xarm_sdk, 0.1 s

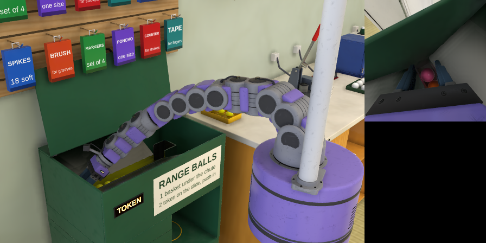R 801 183 929, 47 57 -67, 77 -64 -1, 49. Base. Camera -182 1231 1850, 42 -81 -42, -89 -46 1
arm.set_servo_cartesian([800.8, 183.3, 928.7, -179.4, -47.7, 49.6])
arm.set_gripper_position(448)
base.move(0.0, 0.0, 0.0)

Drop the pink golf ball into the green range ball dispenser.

arm.set_servo_cartesian([800.0, 181.0, 933.6, -179.4, -47.7, 49.6])
base.move(0.0, 0.2, 0.0)
